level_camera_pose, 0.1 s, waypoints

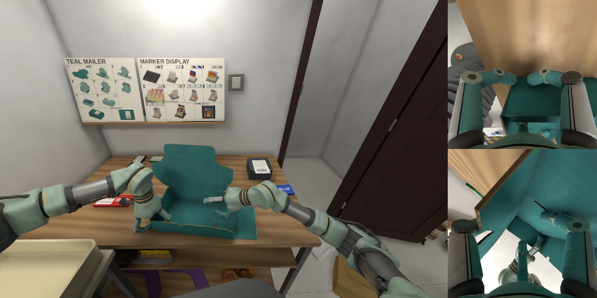R -44 513 434, -78 53 33, -27 19 -94, 69, tips 0 -43 145, 37 21 146, -37 22 146. L -267 544 351, 0 100 -1, -41 1 91, 27, tips 0 18 130, 16 -10 129, -25 -14 135. Base. Head -12 30. Camera 562, 0 51 86, 100 0 0
R489628358422553533473519406069t500500500i500500500m500500500 L433636338500600499459501591027t500500500i500500500m500500500 B500500500 E500500

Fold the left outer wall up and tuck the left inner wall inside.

R489632358422553533472519406084t500504500i526505498 L433636338500600499458501591025t500498503i500501504m503501498
